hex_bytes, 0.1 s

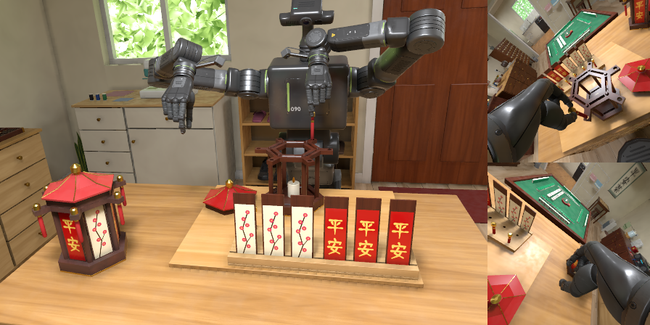R -179 300 1054, -1 100 -6, -20 -6 -98, 19, tips 15 23 124, 15 71 126, 7 43 74, -10 40 66, -22 39 60. L 192 305 1161, 0 100 -5, 20 5 98, 4, tips 16 -33 124, 16 -59 126, 7 -45 63, -10 -43 56, -22 -42 51. Base. Camera 589, -2 37 93, 100 6 0

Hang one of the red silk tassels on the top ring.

800800800800800800CE78008008008008008008008008008008008008008008008037FE823800800800FFF800800800800800800800800800800800800800800800800800800
